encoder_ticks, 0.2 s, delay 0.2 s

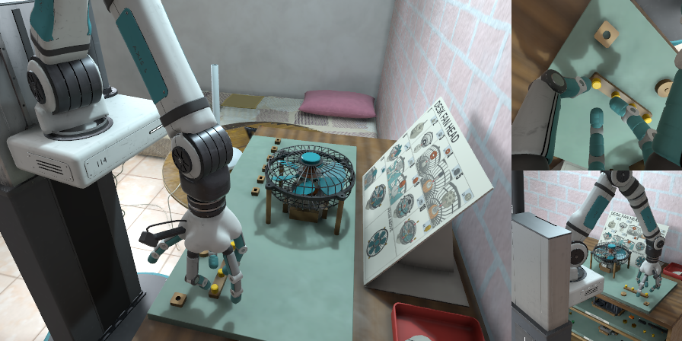R joints 17 24 123 0 32 -102, 473 -125 75, 0 0 -100, 9 100 0, 33, tips 0 -24 147, 110 -36 130, 15 20 147, -14 20 146, -58 -19 154. Torso joints 674. Base. Camera 731 -505 567, -35 78 -52, 91 41 0
2241,2323,3451,2050,2416,886,33,0,-24,147,110,-36,130,15,20,147,-14,20,146,-58,-19,154,674,0,0,2048

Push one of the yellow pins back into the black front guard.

2241,2321,3452,2049,2418,892,31,0,-22,147,113,-37,129,14,18,147,-14,19,146,-113,-36,129,674,0,0,2048
